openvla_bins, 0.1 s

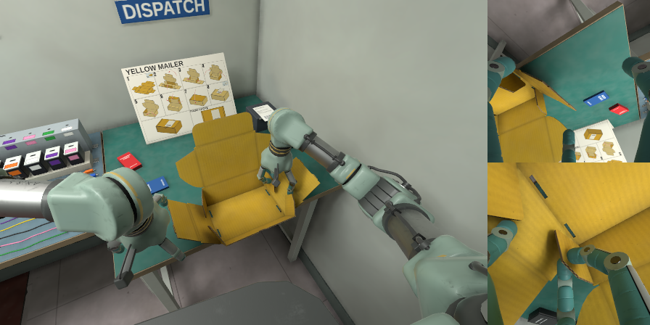R 89 56 759, -6 62 78, -79 -51 34, 41, tips 0 -72 147, 7 2 142, -7 -2 141. L -195 159 516, -12 45 89, -91 32 -28, 131, tips 0 74 146, 64 -37 147, -64 -37 146. Base. Head -18 44. Camera 1430, 0 -72 -69

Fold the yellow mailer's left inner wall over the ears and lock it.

128 128 128 128 128 128 47 128 128 128 128 128 128 128 128 128 126 138 137 128 128 128 235 128 128 128 128 128 128 128 128 128 128 128 128 128 128
